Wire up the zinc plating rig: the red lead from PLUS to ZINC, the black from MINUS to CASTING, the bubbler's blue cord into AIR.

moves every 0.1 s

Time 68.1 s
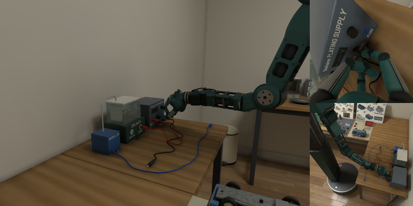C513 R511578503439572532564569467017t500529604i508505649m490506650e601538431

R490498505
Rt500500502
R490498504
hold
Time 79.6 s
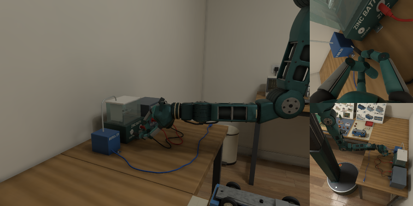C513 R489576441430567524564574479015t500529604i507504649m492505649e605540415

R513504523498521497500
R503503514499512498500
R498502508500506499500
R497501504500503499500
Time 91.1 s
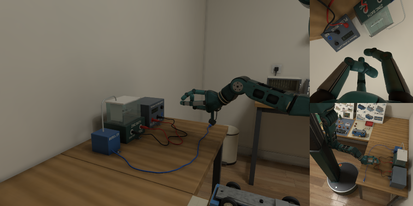C513 R533552472407511536474411462025t500529607i514508652m486508652e631539402

R522505511526496464500
R520506511522497464500
R519508510520498464500
R518511509518498463500
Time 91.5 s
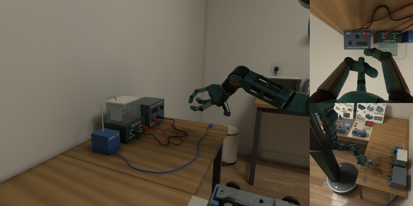C513 R544556478422546542439456434025t500530607i514508652m486508652e629540405

R517513508515500463500
R515514507512501464500
R514516507510502464500
R513518506509504464500
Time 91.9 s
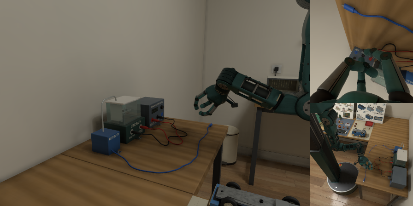C513 R554564482461574555430515431025t500529607i514508652m486508652e622541411

R512519506508505465500
R511519506505506465500
R510520506504506465500
R508519505502505468500
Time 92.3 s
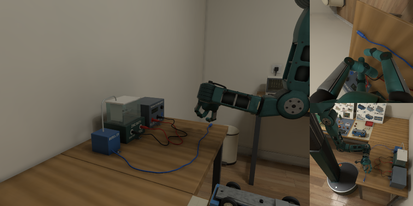C513 R561573485508577563444556439025t500530607i514508652m486508652e609540416

R506518504501505472500
R504514503500504480500
R503510502499502487500
R502506501498501493500
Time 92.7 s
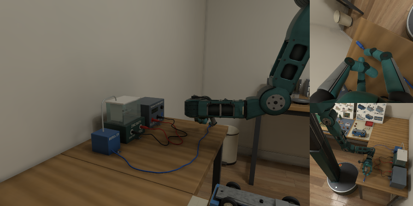C513 R563578486534570563460571442025t500529607i514508652m486508652e598538420

R501504500499500497500
R500502500
hold
hold
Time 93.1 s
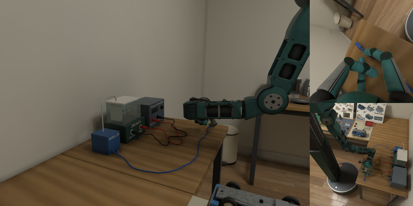C513 R564580486538569562463572441025t500530607i514508652m486508652e597538420

hold
R505503508499500500500
R508506515
R509509514
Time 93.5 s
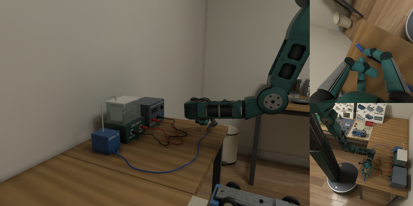C513 R565581489538570561463572441025t500530607i514508652m486508652e597538421

R506510511500499500500
R504511507
R502510503
R501506501
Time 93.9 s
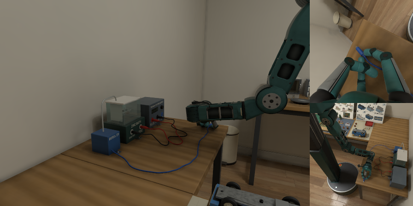C513 R567585493537569562464572441023t500529607i513508651m487507652e597538422

Ri501500502
Ri502501503m497502502
Ri503502504m496502503
Ri505503504m495503504
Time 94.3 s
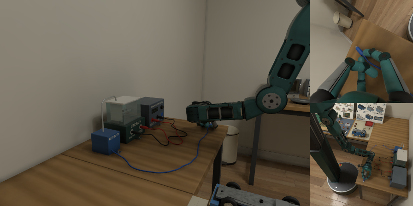C513 R567585493537569562464572441022t500529607i512507652m487507652e597538422

Rt500500498i508504504m494504504
Ri510506503m493504504
hold
Ri491495496m508495497
Ri484491490m516491490
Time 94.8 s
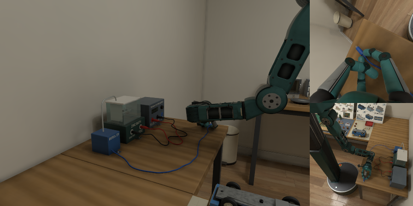C513 R567585493537569562464572441021t500529605i512507652m489507653e597538422

Rt500500502
R501503500i489494493m511494493
Ri490495494m510495494
Rm509495495
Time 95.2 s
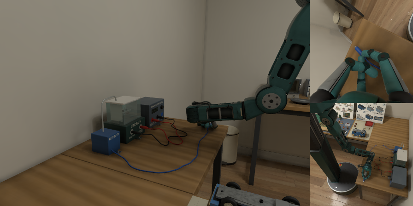C513 R567586493537569562464572441016t500529607i508505650m491505651e597538422

Rt500500498m509496495
hold
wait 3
R501494500
R501485500
